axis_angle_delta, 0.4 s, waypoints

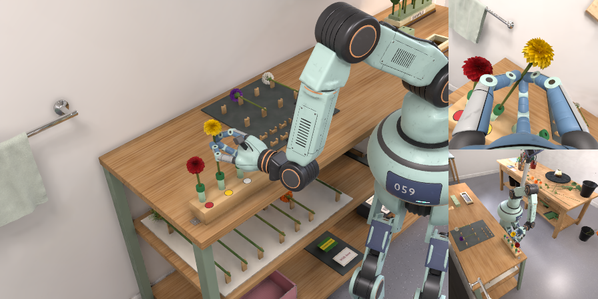R 297 -461 204, -13 -99 -2, -99 13 2, 4, tips 0 -13 146, 5 5 146, -8 5 146. Base. Camera 1223 197 1001, -67 -46 -59, -51 86 -10

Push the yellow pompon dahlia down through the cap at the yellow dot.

position: -0.1 0.1 -3.1; gripper: 0.0; thumb: 0.0 0.5 -0.2; index: -0.6 -0.4 -0.4; middle: 0.5 -0.4 -0.3
base: 0.0 0.0 0.0
